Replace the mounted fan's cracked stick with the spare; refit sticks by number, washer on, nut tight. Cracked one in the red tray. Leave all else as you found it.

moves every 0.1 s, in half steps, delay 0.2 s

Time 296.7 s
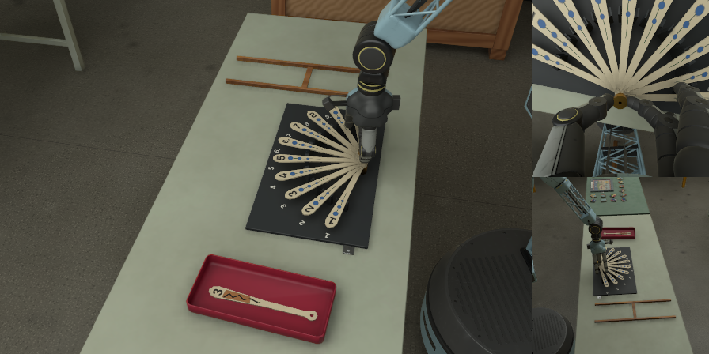C545 R548729504500600500514500599018t500478676i530597676m500519678r470595676e616569483

R502498500502604500500
R500498500502604500500
R500498500502604500500e500514456
R500498500500590500500
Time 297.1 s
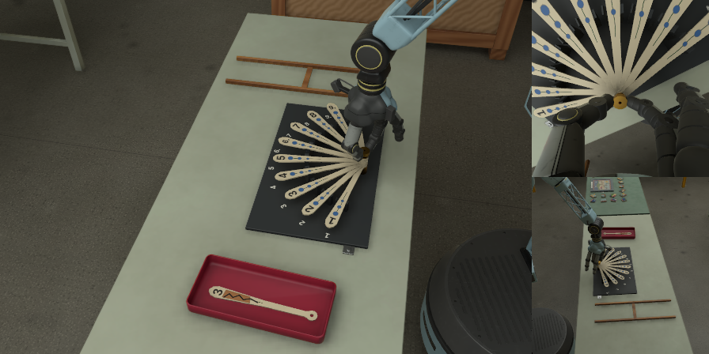C545 R548729504500600500578500562018t500478676i530597676m500519677r470595676e615572473

R500498500500570500500
R500498500500544500500
R500498500500520500500
hold
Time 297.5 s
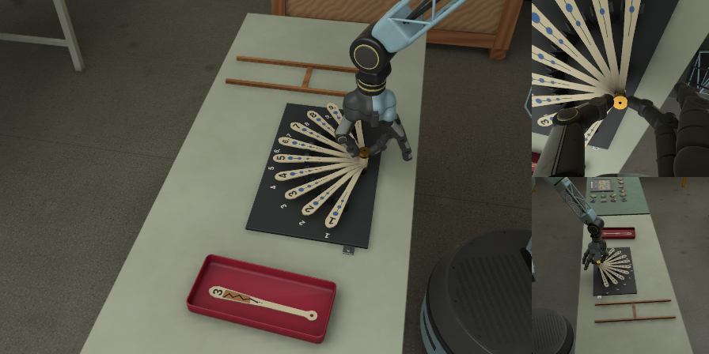C545 R548730504500600500600500501018t500478676i530597676m500520678r470595676e615575465

hold
hold
hold
R500496500
hold
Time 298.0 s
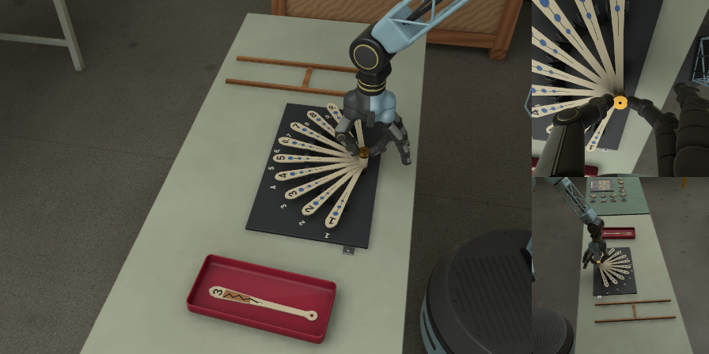C545 R548730504500600500600500493018t500478676i530597676m500520678r470595676e615575464

hold
R500494500t500513495i500499500m500480492
Rt500504499i500499500m500494498
R500494500t500499500i500501500m500500499
R500494500500496500500i500501500m500500499
R500496500500478500500t500499500m500500499
R502500500500454500500
R502502502500428500500t500497500m500502500
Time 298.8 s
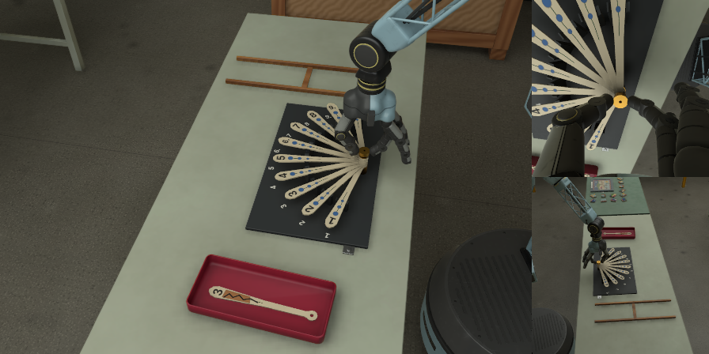C545 R548729504500600500600500494023t500476676i530597676m500522678r470595676e615575464

R502500502500408500500t500495499i500510494m500504500r500511494
R500500500500398500500t500495499i500516491m500505500r500519489
R500500500500396500500i500516490m500503500r500520488
R500500500498396498500t500499500i500513490r500518488
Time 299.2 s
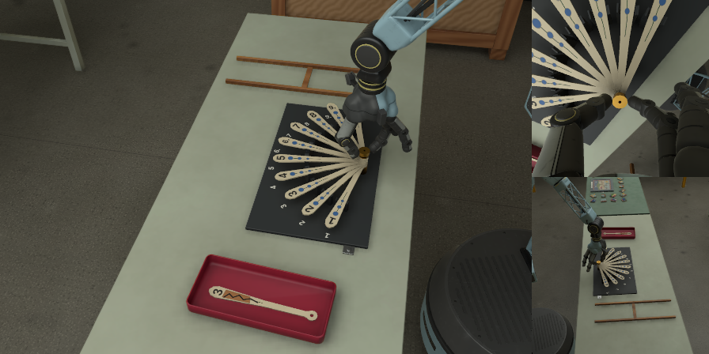C545 R548729504500600500591500541028t500473676i530599675m500524678r470597675e616572471

R500500500498396498500t500501500i500510491r500511492
R500500500498396500500i500512490r500507494
R500498500498398500500
R500500500498398500500i500508493r500503498
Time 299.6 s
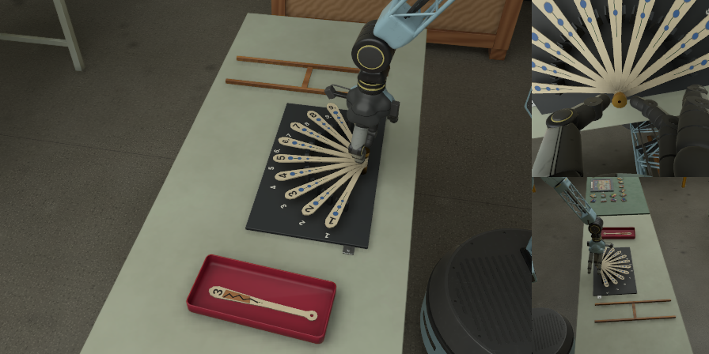C545 R548729504500600500537499593033t500470675i530614666m500527678r470621661e616570480

R500500500500398500500
R502500500500398500500
R500498500498400500500i500503497
R500500500498402500500
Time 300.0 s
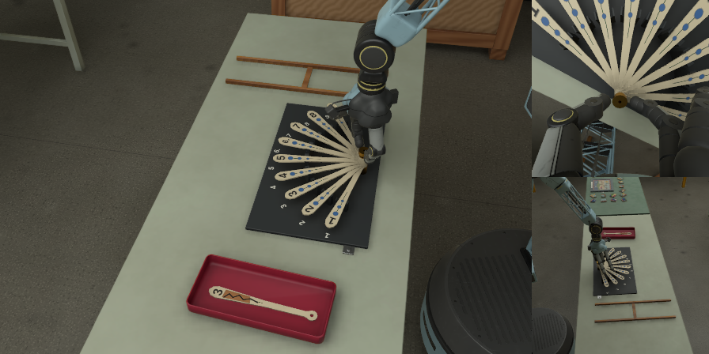C545 R548729504500600501463499593032t500471675i530622659m500527678r470625657e616568489

R500500502498402500500
R500500500498402500500
R498500500498402500500
R500500500500402500500
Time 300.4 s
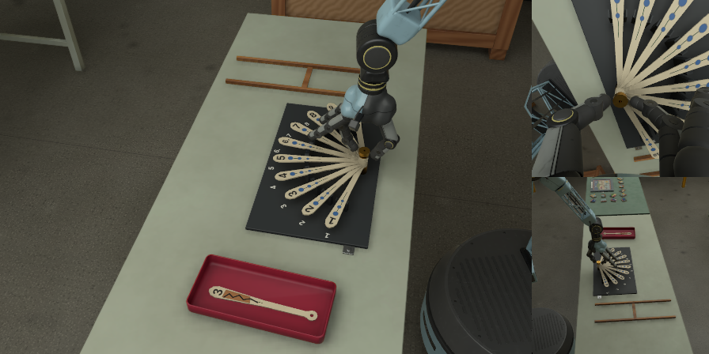C545 R548729504499600500410499544032t500471675i530622659m500527678r470625657e617567497

R500500500500402500500
R500500500498402500500
R500500502498400500500
R502500502500398500500
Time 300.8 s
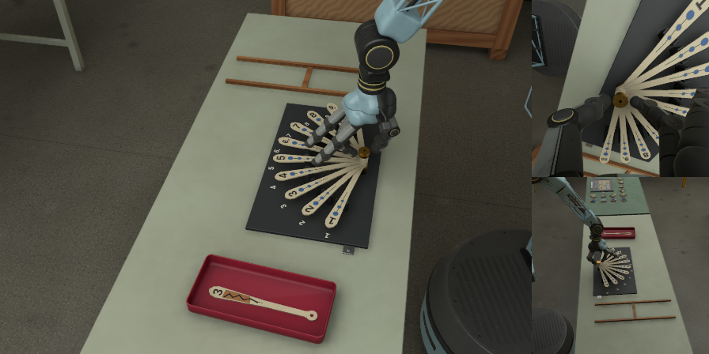C545 R548729504499600500404500474032t500471675i530622659m500527678r470625657e617567505

R502500500500396500500
R500500500498396500500
R500500500498398500500
R500500500500398500500
